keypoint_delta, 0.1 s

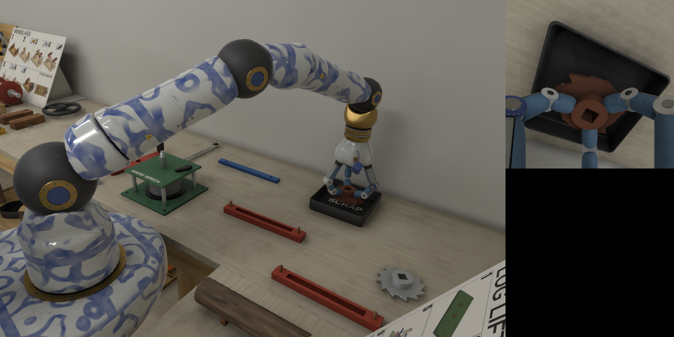R 251 478 815, 0 100 0, -77 -1 64, 32, tips 0 -25 132, 22 12 132, -19 11 132. Base. Camera 517, 1 46 89, 100 -3 0

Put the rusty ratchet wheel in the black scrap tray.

R500514500488499510511499491t500512493i483489488m515491490 B500500500
